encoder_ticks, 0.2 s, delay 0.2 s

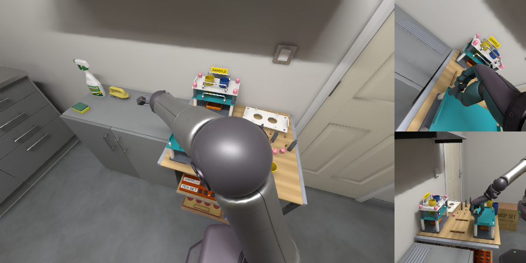R joints -66 31 -20 84 -31 43 70, 490 413 1012, 7 1 -100, 100 1 7, 10, tips 15 32 123, 24 57 125, 4 58 124, -10 43 56, -22 42 50. Torso joints 634. Base. Camera 16 177 1517, 64 19 -75, 28 -96 0
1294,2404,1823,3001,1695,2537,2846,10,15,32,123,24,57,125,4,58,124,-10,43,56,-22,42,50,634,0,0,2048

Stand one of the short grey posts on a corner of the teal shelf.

1296,2403,1825,2999,1697,2540,2843,41,15,14,123,26,78,124,3,78,124,-10,41,60,-21,40,54,634,0,0,2048
